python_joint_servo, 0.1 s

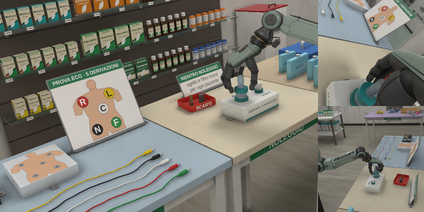R joints -18 1 107 18 -76 -30, 508 222 972, 1 0 -100, 66 75 0, 57, tips 19 18 149, 31 94 150, 8 94 150, -14 49 79. Torso joints 823. Base. Camera -395 1202 1452, 77 -51 -37, -59 -80 -12
arm.servo_j([-0.315, 0.012, 1.875, 0.317, -1.321, -0.524])
arm.gripper.move(0.057)
arm.move_thumb(0.019, 0.018, 0.149)
arm.move_index(0.031, 0.094, 0.150)
arm.move_middle(0.008, 0.094, 0.150)
arm.move_ring(-0.014, 0.049, 0.079)
torso.move(0.823)
base.move(0.000, 0.000, 0.000)

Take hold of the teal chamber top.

arm.servo_j([-0.253, 0.079, 1.796, 0.486, -1.442, -0.841])
